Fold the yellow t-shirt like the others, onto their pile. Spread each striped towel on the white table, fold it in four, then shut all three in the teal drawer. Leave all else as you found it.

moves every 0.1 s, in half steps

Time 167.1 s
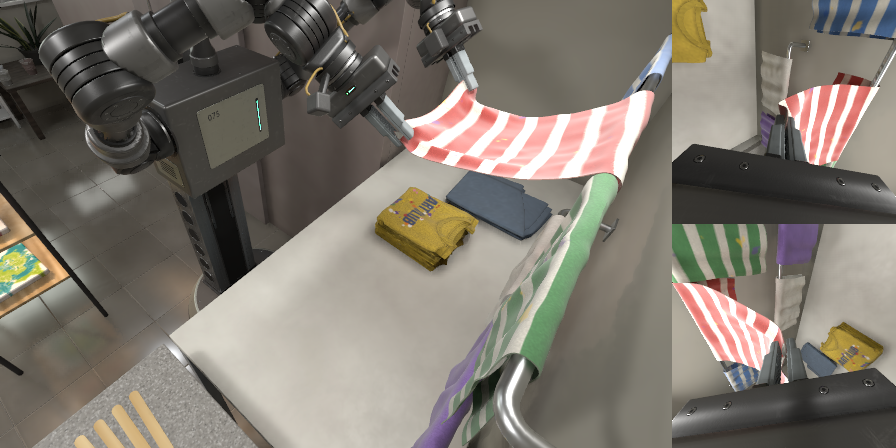C546 R531572373573566484435575514010e427549368 L569572417548567443543425449002e534547513

hold
hold
hold
hold
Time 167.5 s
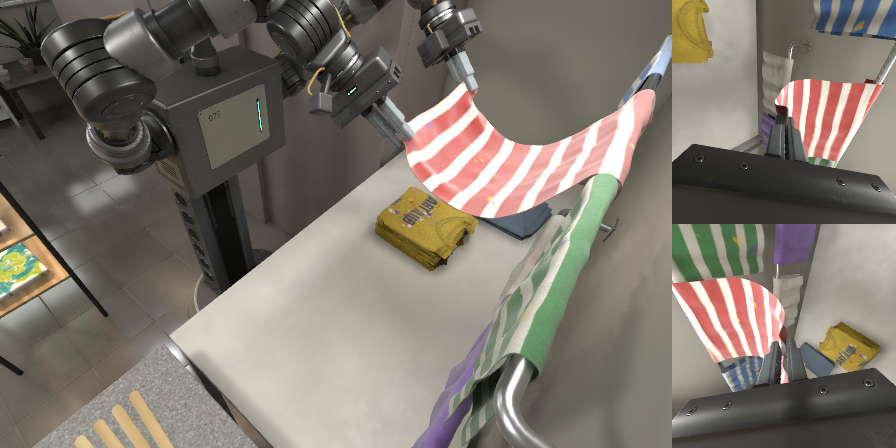C546 R532573373572567485434574514010e427549369 L570573417548567443543426449002e533547513

hold
hold
hold
hold
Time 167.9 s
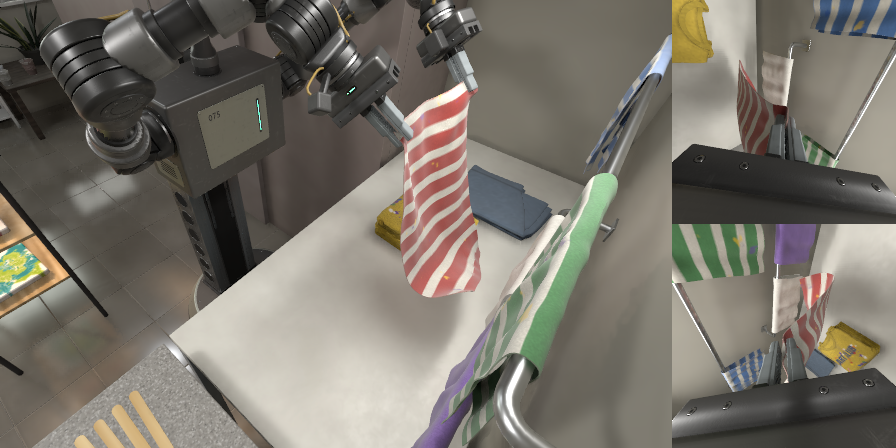C546 R532573373572567485434574514010e427549369 L569573417548567443543426449002e533547513

hold
hold
hold
hold
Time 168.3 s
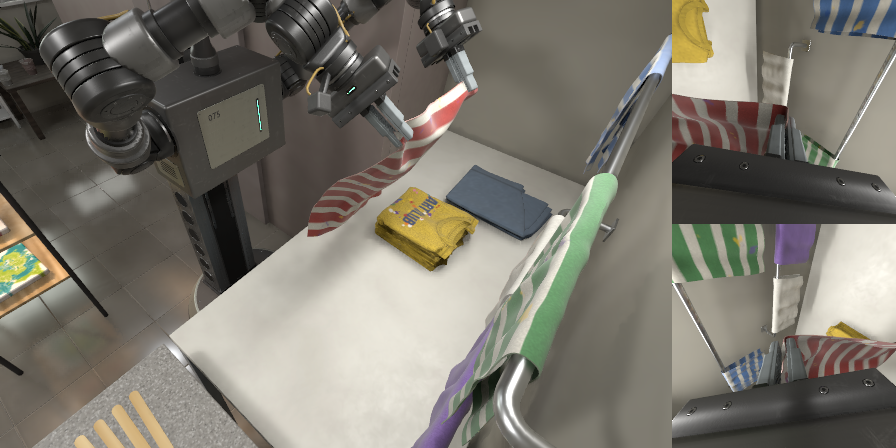C546 R532572373572567485434574514010e427549369 L569572417548567443543426449002e533547513

hold
hold
hold
hold
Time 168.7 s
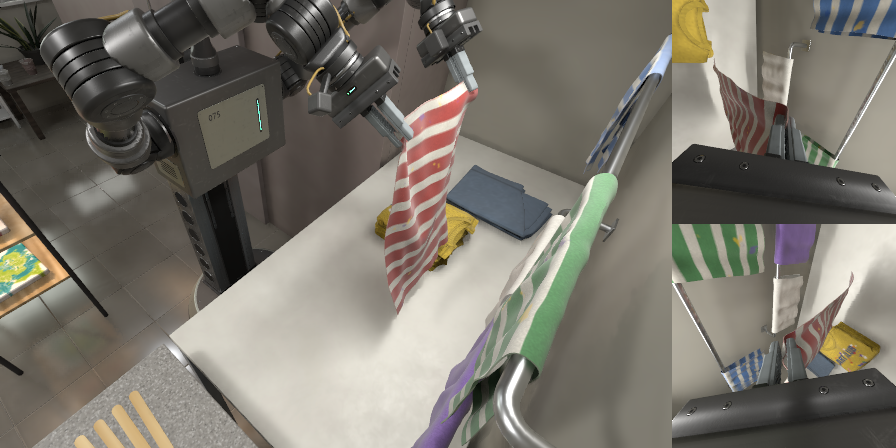C546 R532573373572567485434574514010e427549369 L569573417548567443543426449002e533547513

hold
hold
hold
hold
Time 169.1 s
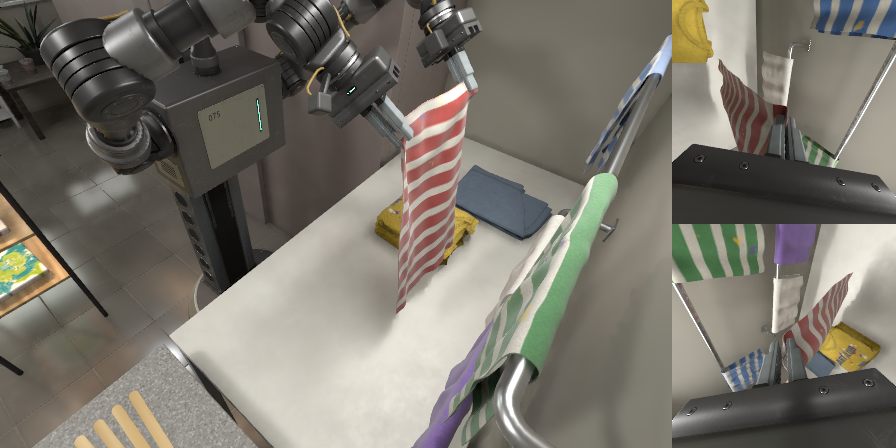C546 R532573373572567485434574514010e427549369 L569573417548567443543426449002e533547513

hold
hold
hold
hold
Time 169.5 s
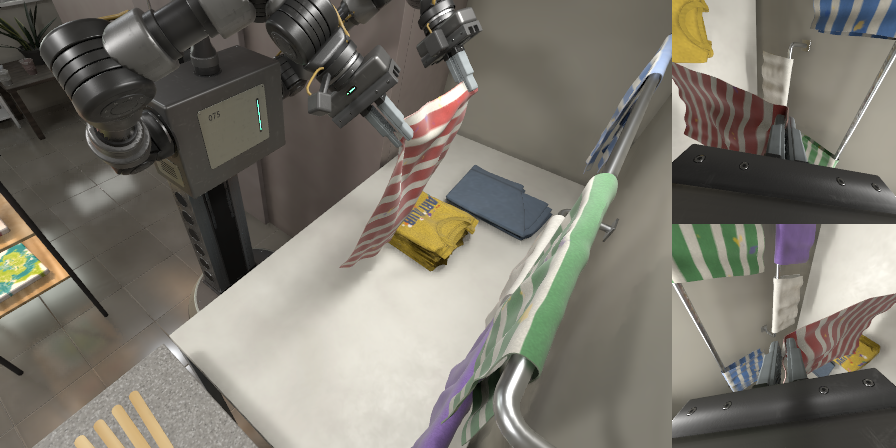C546 R532573373572567485434574514010e427549369 L569572417548567443543426449002e533547513

hold
hold
hold
hold
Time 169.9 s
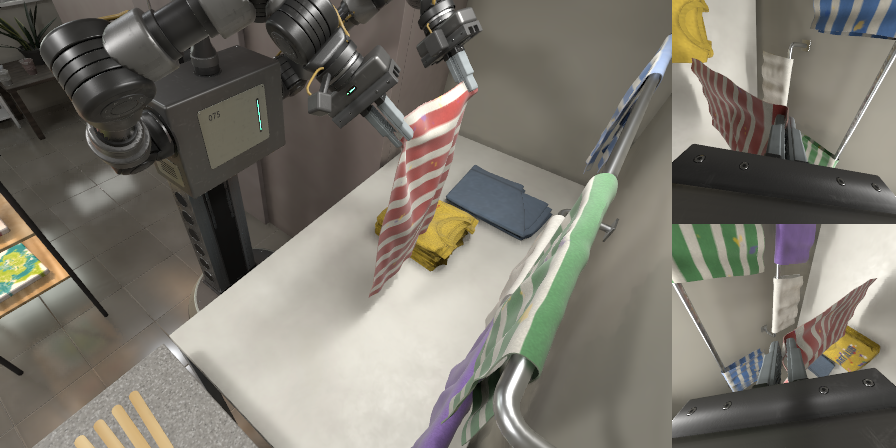C546 R532573373572567485434574514010e427549369 L569573417548567443543426449002e533547513

hold
hold
hold
hold
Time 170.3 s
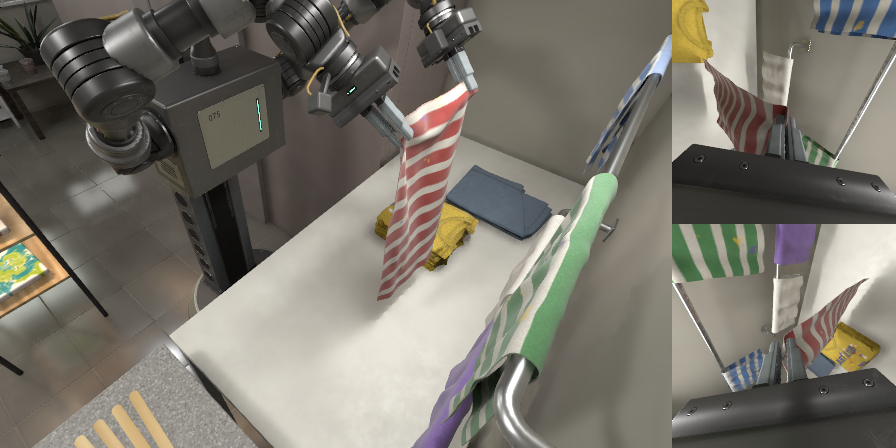C546 R532573373572567485434574514010e427549369 L569573417548567443543426449002e533547513

hold
hold
hold
hold
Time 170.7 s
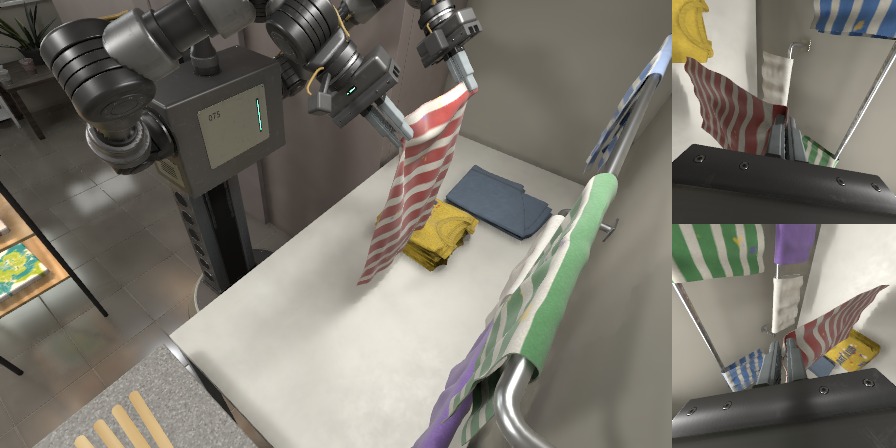C546 R532573373572567485434574514010e427549369 L569573417548567443543426449002e533547513

hold
hold
hold
hold
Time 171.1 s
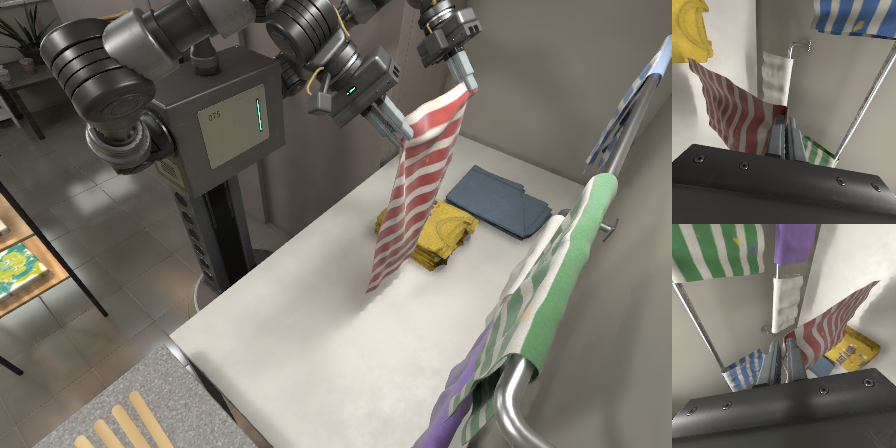C546 R532573373572567485434574514010e427549369 L569573417548567443543426449002e533547513

hold
hold
hold
hold
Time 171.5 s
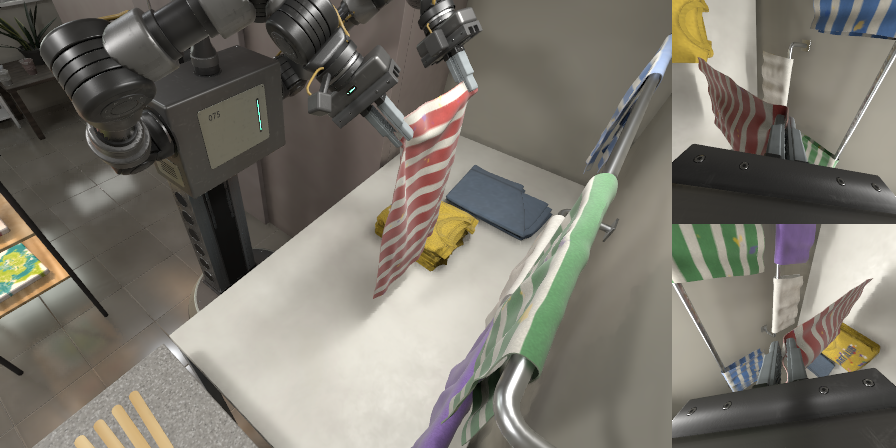C546 R532573373572567485434574514010e427549369 L569573417548567443543426449002e533547513

hold
hold
hold
hold
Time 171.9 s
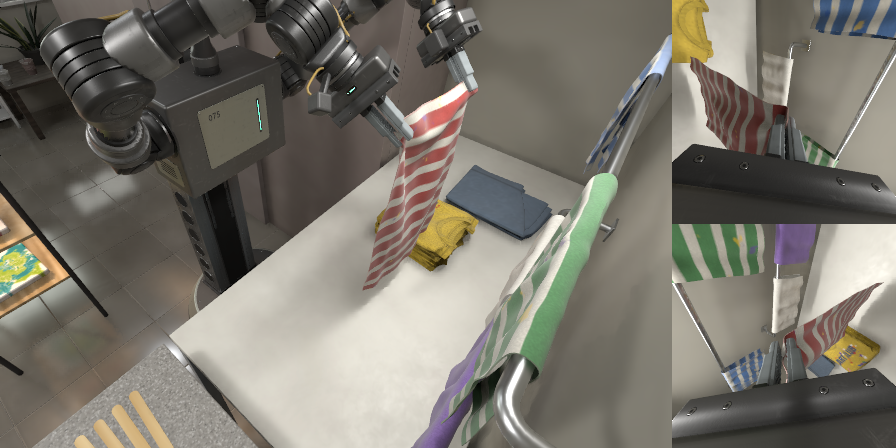C546 R532573373572567485434574514010e427549369 L569573417548567443543426449002e533547513

hold
hold
hold
hold
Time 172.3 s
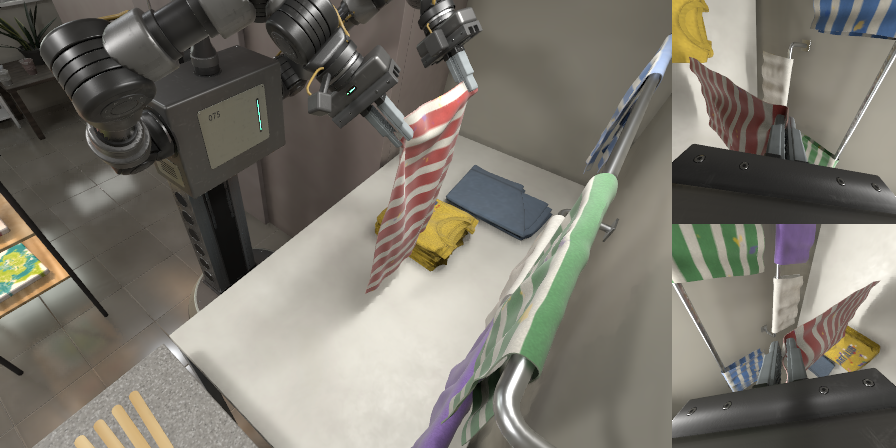C546 R532573373572567485434574514010e427549369 L569573417548567443543426449002e533547513

hold
hold
hold
hold
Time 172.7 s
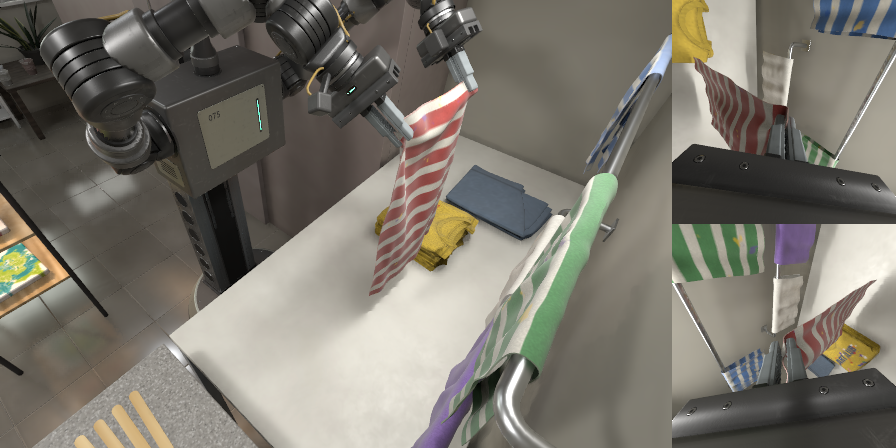C546 R532573373572567485434574514010e427549369 L569573417548567443543426449002e533547513

hold
hold
hold
hold
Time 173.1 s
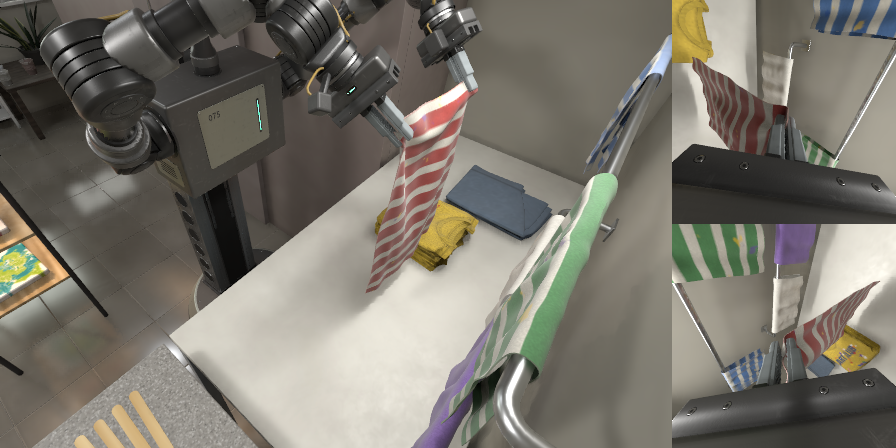C546 R532573373572567485434574514010e427549369 L569573417548567443543426449002e533547513

hold
hold
hold
R504500486499502496500 L504500488498500500500e495496493
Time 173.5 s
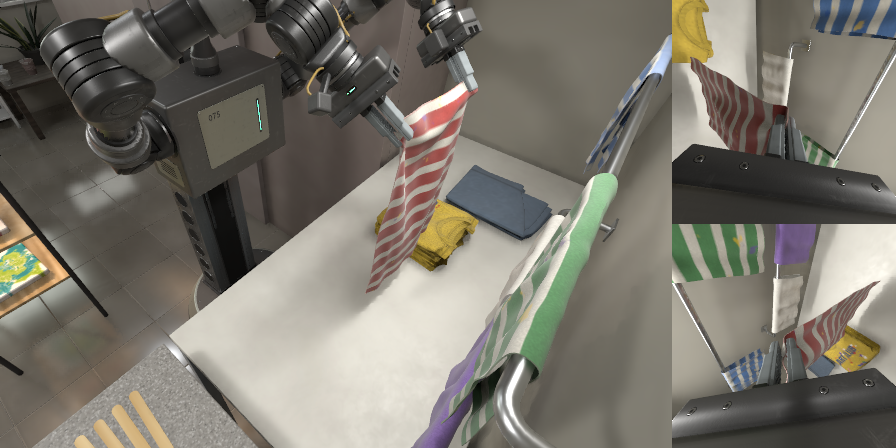C546 R532573373572567485434574514010e427549369 L569573417548567443543426449002e533547513

R510502471499504494500 L512502473496500497500e488492484
R520504450497506491500 L519504452495498495500
R524508437498508490500 L525506439493498493500
R527512429496510489500 L528510433491498493500
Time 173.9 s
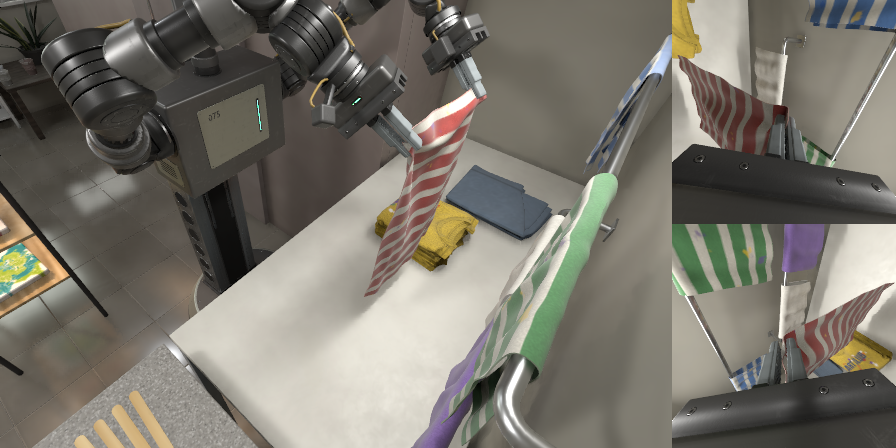C546 R535573365575563481439577515010e428552366 L573573409550564442541423451002e532547508

R526514431498510488500 L528512433489498492500
R526516435496510487500 L528514437489496492500
R523516439496510487500 L525514439491496491500
R522518437496510489500 L523514439491498491500
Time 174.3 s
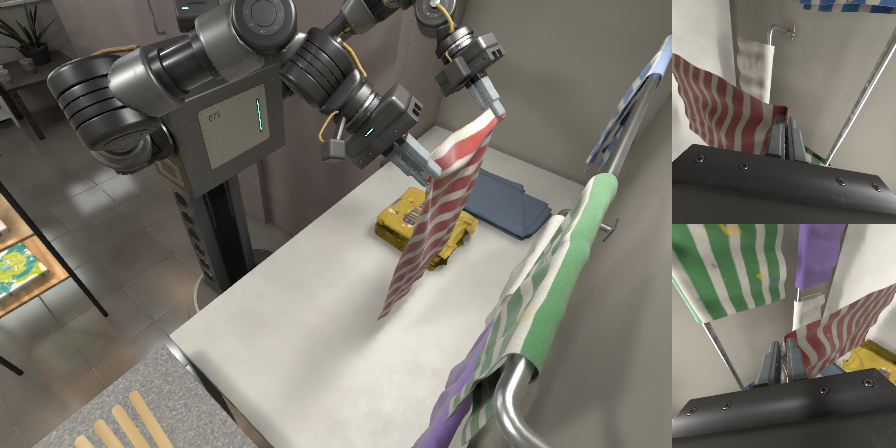C546 R540576352578557475446582517010e429557362 L578576397554557439538418457002e533551498

R520520436496510487500 L523516439489498490500
R522526435496510487500 L524522437489498492500
R522530433496508489500 L526526435489496492500
R523534431496510489500 L524530435491496491500
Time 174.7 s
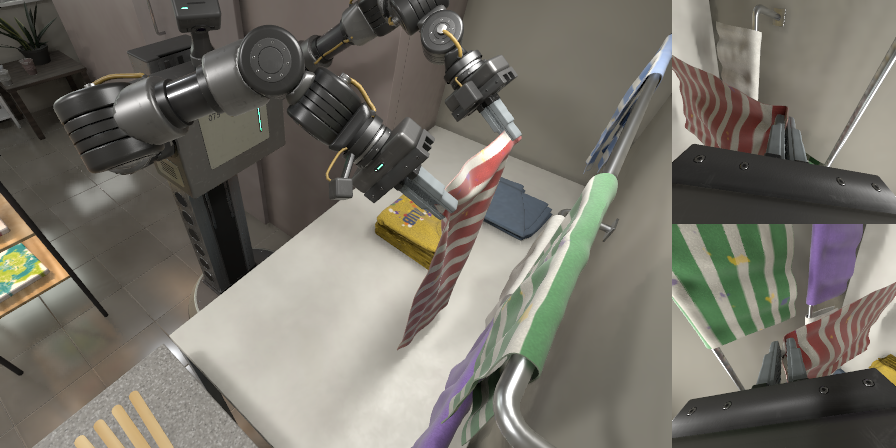C546 R545581339580550468453587519010e430563357 L583580385558551436534414463002e533557488

R520538432494510487500 L522532437489498490500
R516542446494510487500e500534476 L518536446489498490500
R512546459496508489500 L514540462491498493500
R503550480497508493500 L505546482495496495500
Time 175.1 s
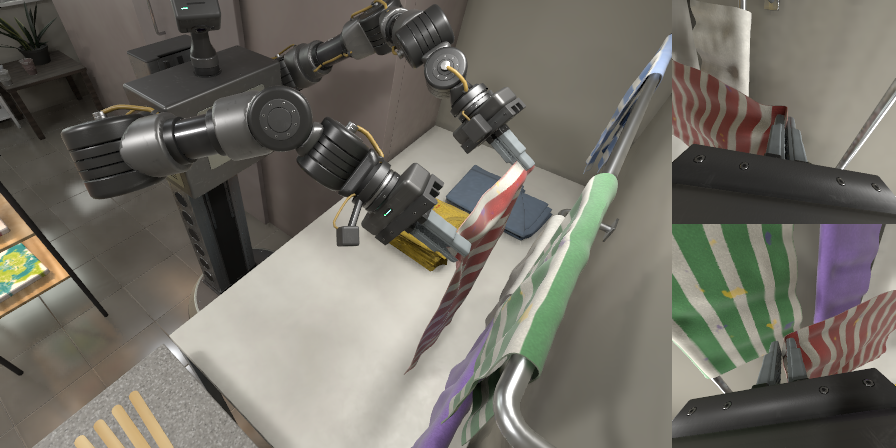C546 R548589328582543462461590518010e431570352 L587587374562543435530410469002e534564480

R494554497498506498500 L494552499
R484560512500504502500 L484560512500498500500
R477564517502504502500 L475566518502498502500
R473562520503504505500 L472564522505498505500
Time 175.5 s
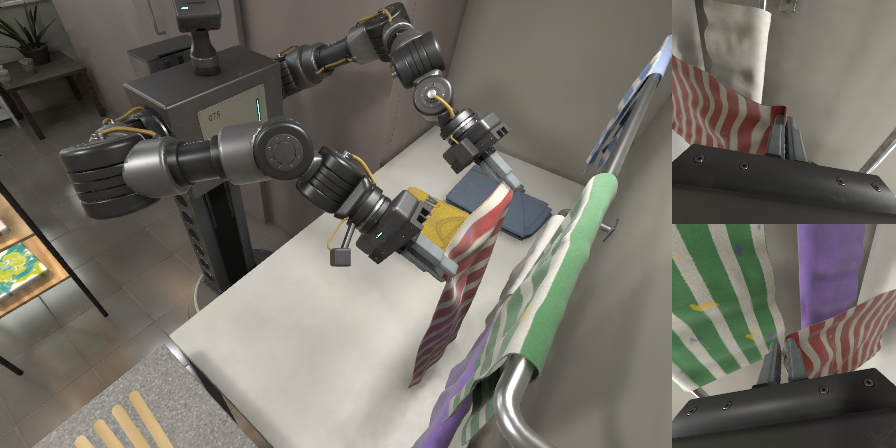C546 R546601329580542458462591520010e429576348 L585598375564543436530410470002e538568481

R472560522505504509500 L468560524507498507500e511504510
R468556526506504511500 L466558527509498507500e507500509
R465552529506502513500 L463554531509498509500e506500511
R460550535506502513500 L462552535511500510500
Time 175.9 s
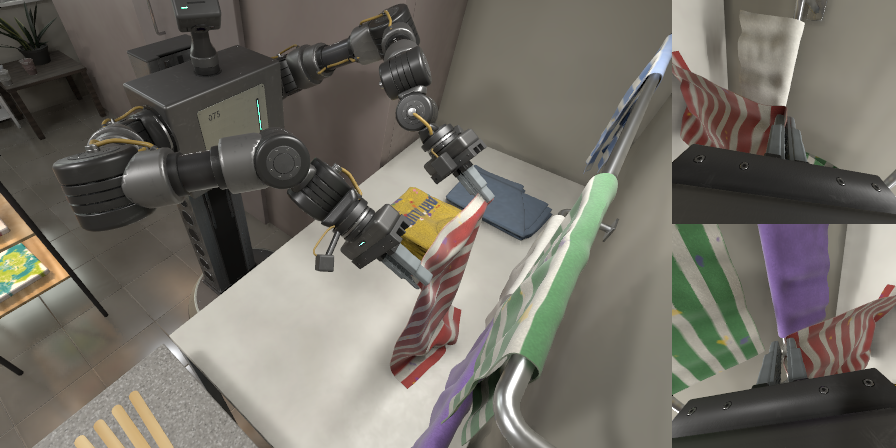C546 R540612333577549458457587524010e427578346 L578610380562549439535413466002e540569484

R458548534508502513500e490494499 L460548537510500512500
R458546536508502513500 L458548538510498512500
R458546536508502513500 L456548538510498512500
R456548538506502513500 L456550538511498510500
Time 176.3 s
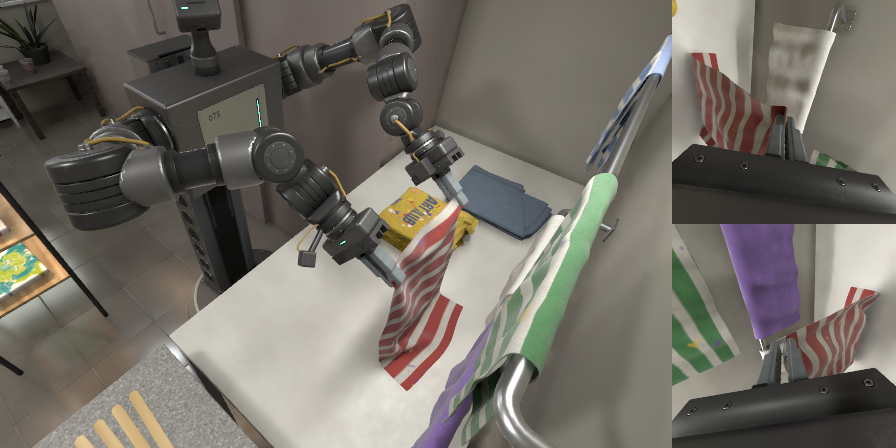C546 R532621340572557460450582528010e425577345 L570619387559557443541418460002e541570486

R458550536508504513500 L458550536511500510500
R460550535508504513500 L460550537511498510500e498494502
R460550535508504513500 L460550537512498512500e494490501
R460550535508504513500 L458550534510498512500e494494497
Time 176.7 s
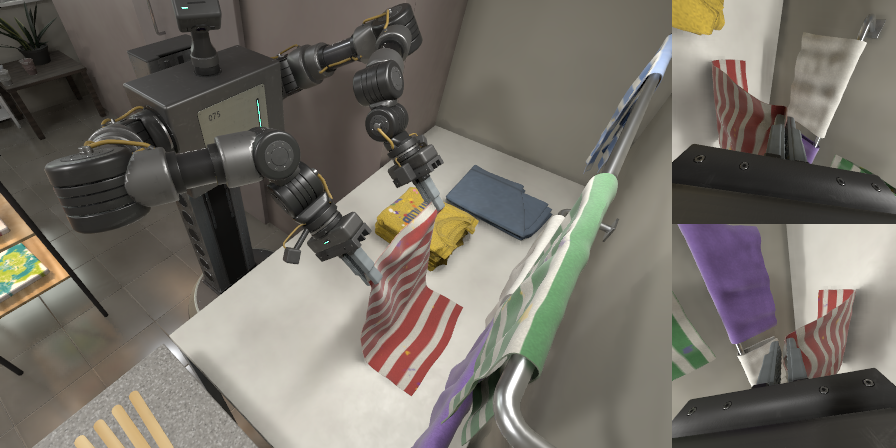C546 R524631347565565461444576533010e425578345 L562629394555564447547424455002e542569487

R460548535508504513500 L458552534510498512500
R460550535508502513500 L458552534510498512500
R460550535508502513500 L460552535512498512500
R460550535508504513500e507494505 L460550535512498512500
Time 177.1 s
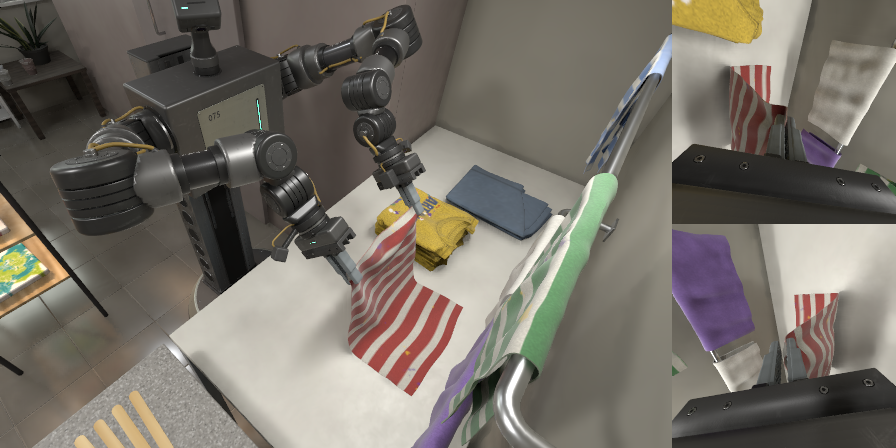C546 R516641353559572463439569538010e426579345 L554639401551572453553431451002e542571486

R460550535508504513500e510480514 L458550534510498512500
R458550534508504513500e510482514 L458550536510498512500
R460550537508504513500 L458552536510498512500e493500491
R460550535508504513500 L460550535510498512500e487490490
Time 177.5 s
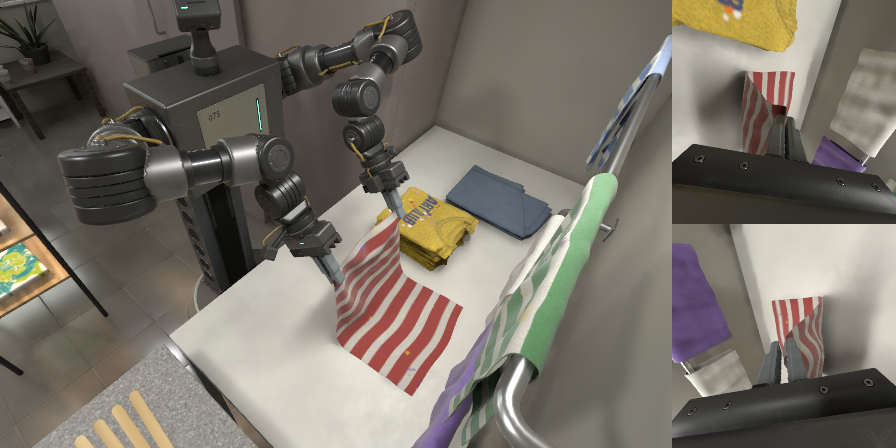C546 R508650360552579466435562544009e428577347 L546649407546579458558438447002e542572485

R460550535510504514500e513498508 L458550534512498512500e490494488
R459550532510504512500e512490512 L458550534512498512500e498508490
R460548535510504512500e515494510 L458550534510498512500e502516488
R460550537510504514500 L460552537510498512500
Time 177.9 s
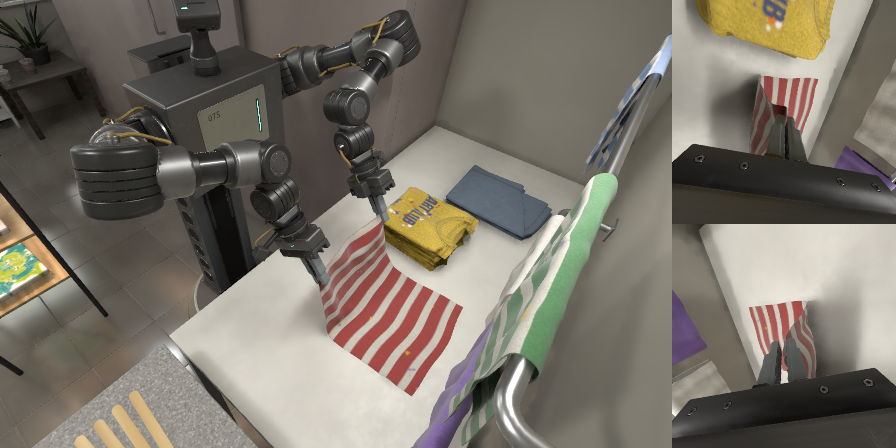C546 R500660367544585470431553549009e431576349 L538659414540585465564447444002e541573482

R460550537510502514500 L460552537510498512500
R461550533508502513500 L460550535512498512500
R461550533508504513500 L458550534512498512500
R460548535510504514500 L458550534510498512500
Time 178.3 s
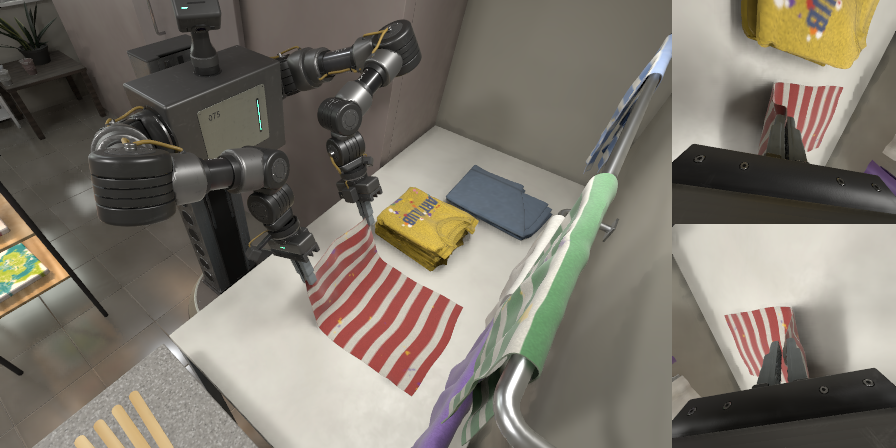C546 R492670373536590474428544553009e435580349 L530669421534590472568456441002e542577480

R460550537510504514500 L458552536510498514500
R460550535510504512500 L458552536510500514500
R460550535508504511500 L460550535510500512500e502526486
R461548533508504511500 L460550535510500512500
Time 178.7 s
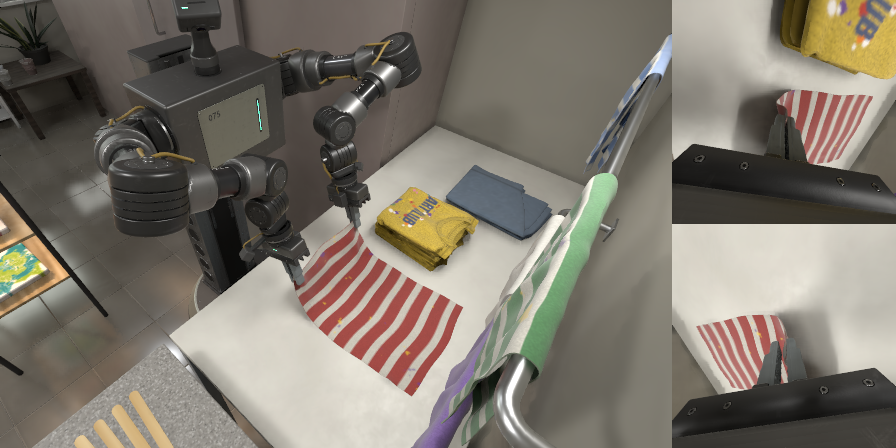C546 R485680380527594479426534558009e438585349 L522679427526594478572466439002e543583477

R460548535510502512500e518526503 L458550534510500512500
R463548533510502512500 L460550535510500512500
R463548533510502512500 L460552535510500512500
R463548533508502511500 L460550535510500512500
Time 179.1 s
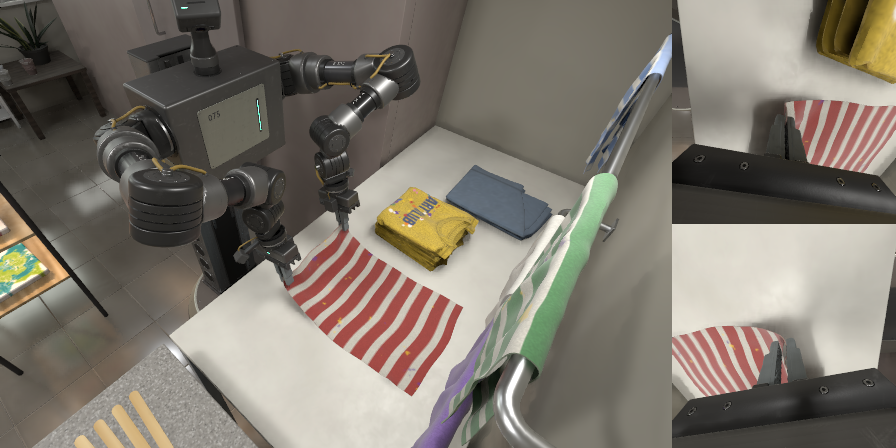C546 R477689386519597485425525561009e442591350 L514689434519597484574475437002e544590474

R460546535508504511500 L458550534510500512500
R456546538510502512500 L456548536510500512500
R458542536510502512500 L458544536510500512500
R463536531509500509500 L465534531509500509500
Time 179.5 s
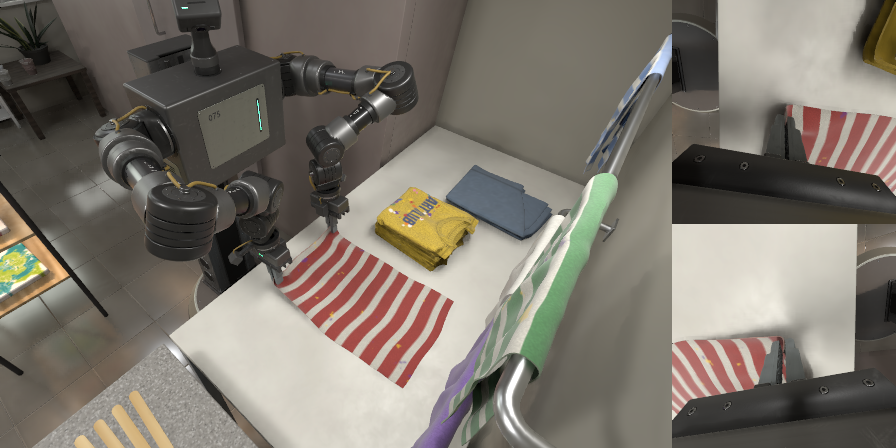C546 R469698393512599491424515564002e445599350 L506698441511599491576485436002e544598471

R472526524507500507495 L472524522507500507500
R484514514503500505500 L484514514503500505500
hold
hold
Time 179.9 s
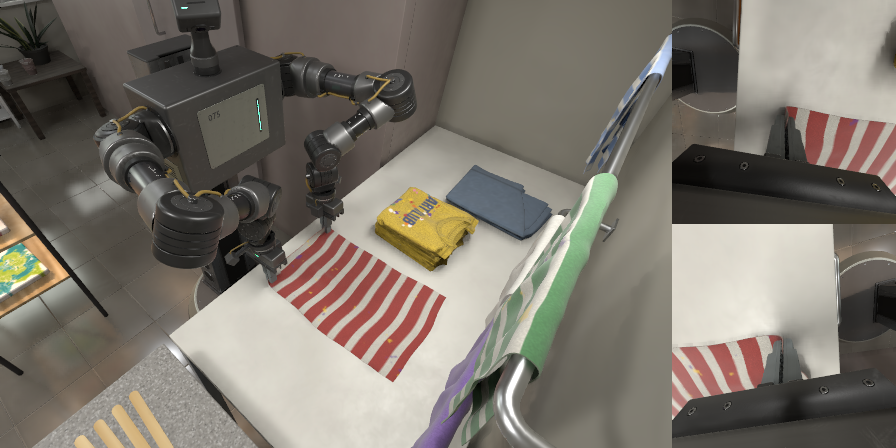C546 R465702396508599493424510564002e446603350 L502702444508599494576490436002e544602470

hold
hold
hold
R500500500500500500514 L500500500500500500514
hold
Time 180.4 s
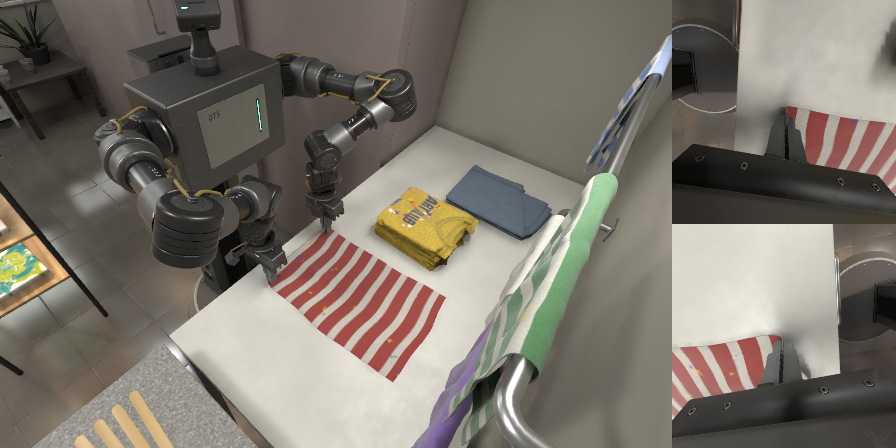C546 R465702396508599493424510564003e446603350 L502702444508599494576490436006e544602470

hold
hold
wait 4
R497498504502500502500 L497498504
R491496507503500505500 L491496507503500505500e500490502
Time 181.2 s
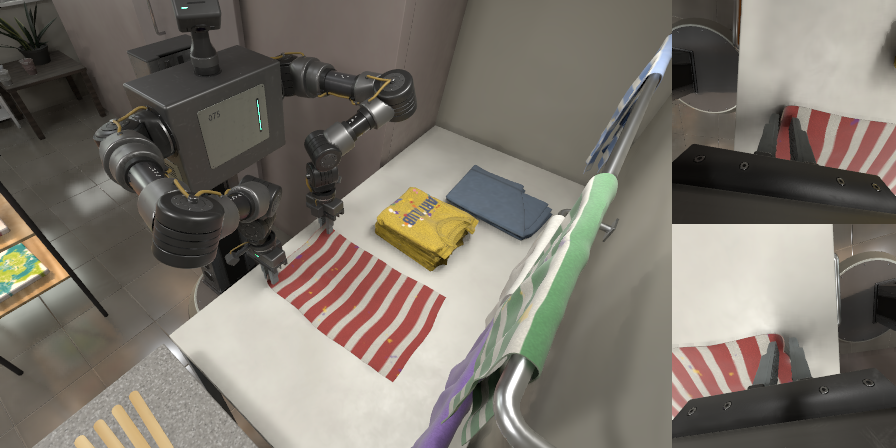C546 R465702396508600494424510564016e446603350 L502702444508599494576490436016e544602470

R482492515507500507503 L484492514507500509503
R472488522510500512500 L475488520510500514500
R470480524512500514510e490482497 L474480524512500514512
R475470518514500516500e483472493 L481470521514500514500
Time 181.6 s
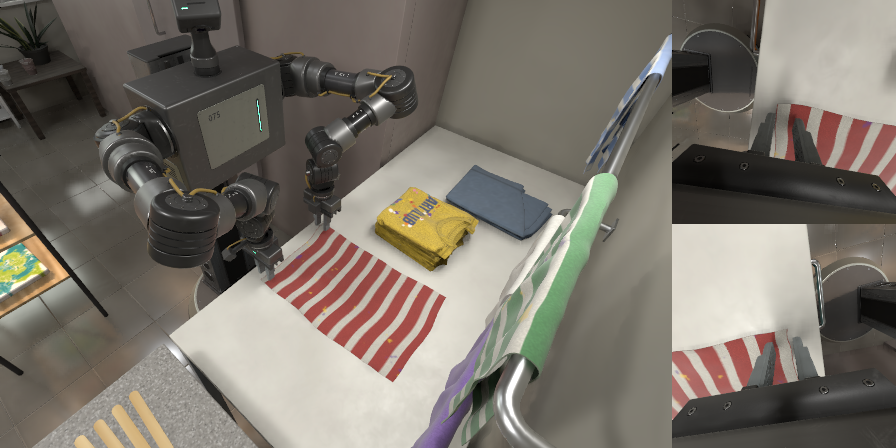C546 R461700400501600499424501565028e445601349 L498699447500600499576499436028e545600472

R484456510512500514506 L490456515512500514506
R496442499509500509500 L499442504509500509500
R501448496 L504446499505500505500
R502470498502500502500 L502470498502500502500
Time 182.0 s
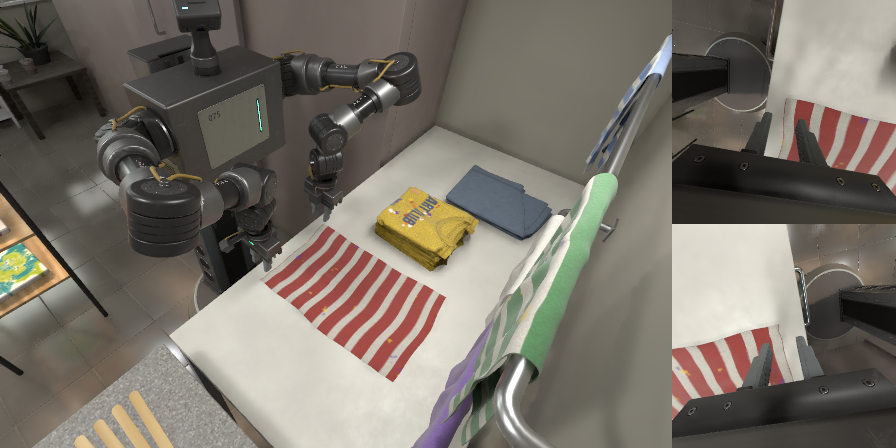C546 R459690401494600505424492564034e440593348 L498690449494600506576508436034e546592476

hold
hold
hold
L500500500
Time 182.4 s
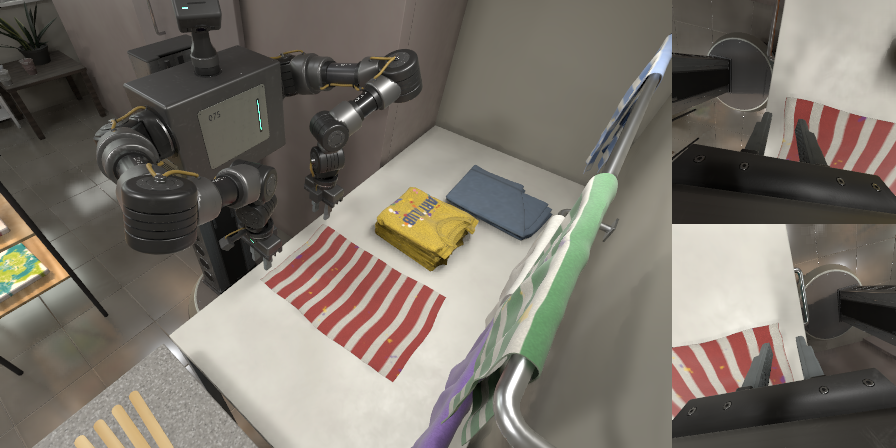C546 R459689400493600506424491564034e440592348 L498689449493600506576509436034e546592477

hold
hold
hold
hold
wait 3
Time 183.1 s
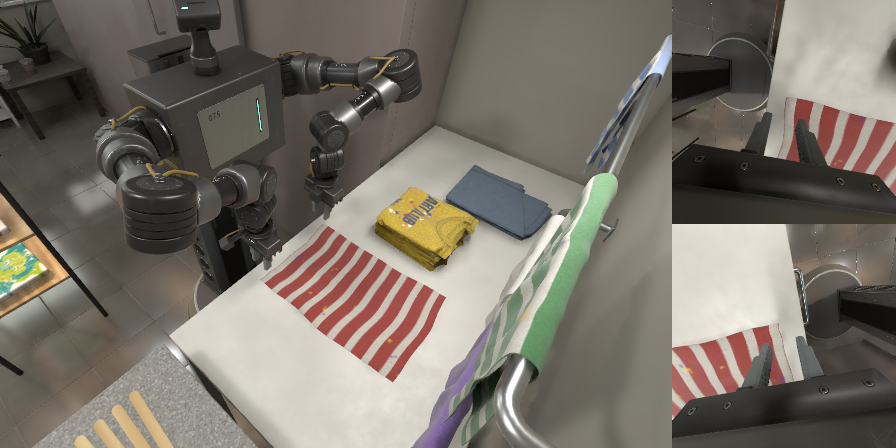C546 R459689400493600506424491564034e440592348 L498689449493600506576509436034e546592477

R502506498 L502506498
R505516495498500498500 L504514499498500498500
R507526491497500495500 L507526497497500495500
R508534489495500493500 L507534497495500493500
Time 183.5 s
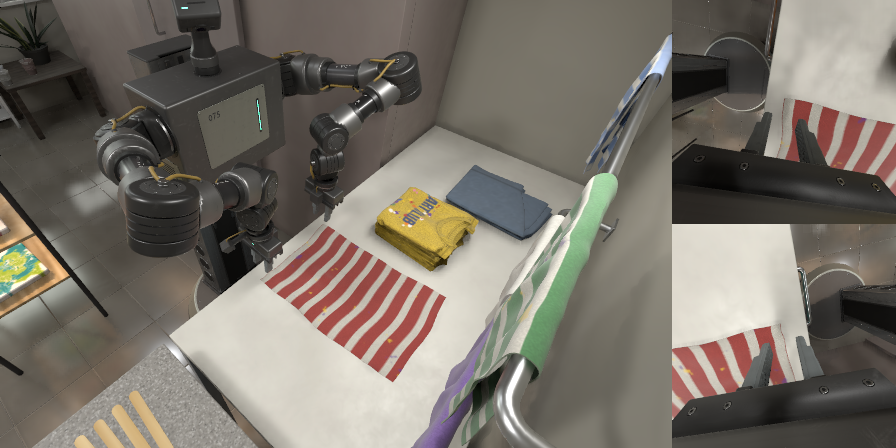C546 R460692400495600505424493564034e440594348 L498691449495600505576507436034e546594476

R509538491493500493500 L507538497493500493500
R507538493493500493500 L506538499493500493500
R505538495 L504538499495500495500
R502538498497500495500 L502538500497500495500
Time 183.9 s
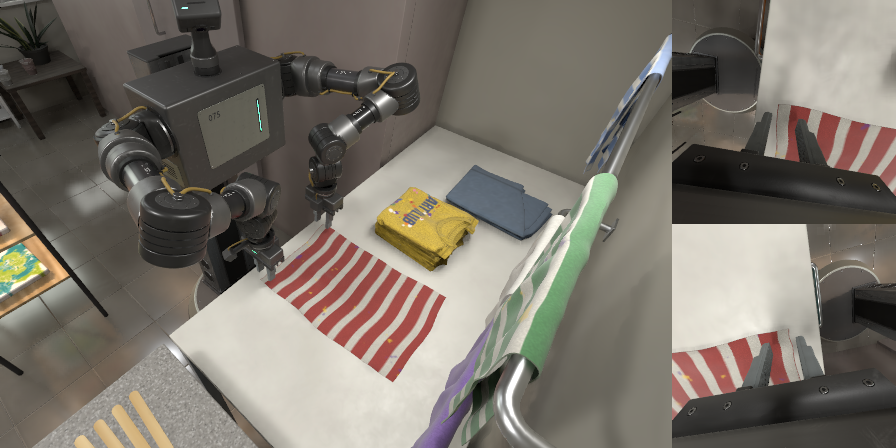C546 R462699398499600501424499565034e443601348 L499699448499600501576501436034e546600474

R500532500 L500532500
R500524500 L500524500
L500512500
hold
